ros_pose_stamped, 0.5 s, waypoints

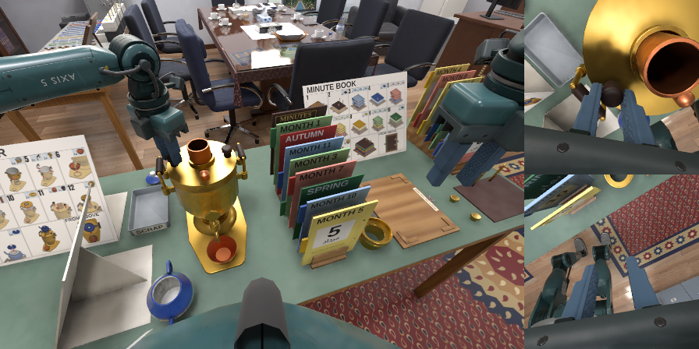R 340 -260 382, 0 0 -100, 1 -100 0, 32. L 518 203 266, 1 -1 -100, -54 -84 0, 23. Base. Head 0 45. Camera 110 0 611, 71 0 -70, 0 -100 0
right_pose: {position: {x: 0.3400, y: -0.2595, z: 0.3816}, orientation: {x: -1.000, y: -0.003, z: 0.000, w: 0.001}}
right_gripper: {position: 0.0323}
left_pose: {position: {x: 0.5176, y: 0.2033, z: 0.2658}, orientation: {x: 0.960, y: -0.279, z: 0.006, w: 0.004}}
left_gripper: {position: 0.0230}
base: {forward: 0.0000, left: 0.0000, turn_left: 0.000}
head: {pan: 0.000, tilt: 0.780}

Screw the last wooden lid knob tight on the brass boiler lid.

right_pose: {position: {x: 0.3406, y: -0.2594, z: 0.3815}, orientation: {x: -1.000, y: -0.003, z: 0.001, w: 0.001}}
left_pose: {position: {x: 0.5180, y: 0.2033, z: 0.2622}, orientation: {x: 0.972, y: -0.233, z: 0.004, w: 0.000}}
left_gripper: {position: 0.0380}
base: {forward: 0.0000, left: 0.0002, turn_left: 0.000}
head: {pan: 0.003, tilt: 0.780}
